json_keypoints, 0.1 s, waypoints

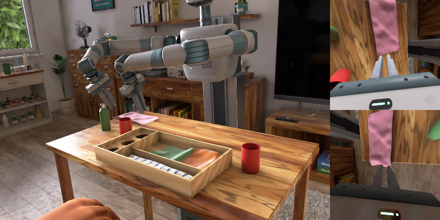R 492 -387 72, -41 14 -90, 89 -15 -43, 16. L 491 -151 82, -39 -3 -92, -92 0 39, 16. Base. Camera 1425 802 460, -73 -63 -28, -64 77 -6
{"right": {"points": [540.9, -403.4, 180.7, 475.8, -383.8, 80.2, 507.8, -389.3, 64.8]}, "left": {"points": [537.4, -146.8, 192.9, 474.2, -150.6, 89.5, 507.4, -150.7, 75.4]}, "base": [0.0, 0.0, 0.000]}

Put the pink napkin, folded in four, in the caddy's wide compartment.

{"right": {"points": [517.0, -451.8, 197.1, 463.9, -411.8, 95.5, 495.1, -422.8, 81.3]}, "left": {"points": [516.5, -119.6, 219.9, 464.3, -126.8, 110.6, 498.8, -126.8, 100.1]}, "base": [0.1, 0.1, 0.000]}
